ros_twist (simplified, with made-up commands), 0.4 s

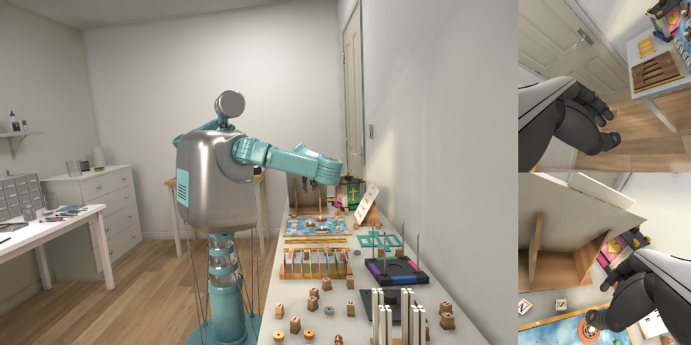R 437 -133 160, -3 15 -99, 99 12 -2, 21, tips 15 21 124, 15 71 125, 6 44 73. L 360 399 334, 0 0 -100, -99 17 0, 20, tips 15 -29 124, 21 -64 125, 4 -64 125. Base. Camera -480 -1269 507, 48 86 -17, 86 -50 -8

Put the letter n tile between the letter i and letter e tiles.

right_twist: {linear: {x: -0.057, y: 0.157, z: -0.155}, angular: {x: 0.11, y: 0.02, z: -0.04}}
right_gripper: {position: 0.017}
right_thumb: {thumb_x: 0.000, thumb_y: 0.007, thumb_z: 0.000}
right_index: {index_x: 0.000, index_y: -0.008, index_z: 0.000}
right_middle: {middle_x: 0.000, middle_y: 0.000, middle_z: -0.004}
left_twist: {linear: {x: 0.000, y: 0.000, z: 0.000}, angular: {x: 0.00, y: 0.00, z: 0.00}}
left_gripper: {position: 0.020}
left_thumb: {thumb_x: 0.000, thumb_y: 0.000, thumb_z: 0.000}
left_index: {index_x: 0.000, index_y: 0.000, index_z: 0.000}
left_middle: {middle_x: 0.000, middle_y: 0.000, middle_z: 0.000}
cmd_vel: {linear: {x: 0.000, y: 0.000}, angular: {z: 0.000}}
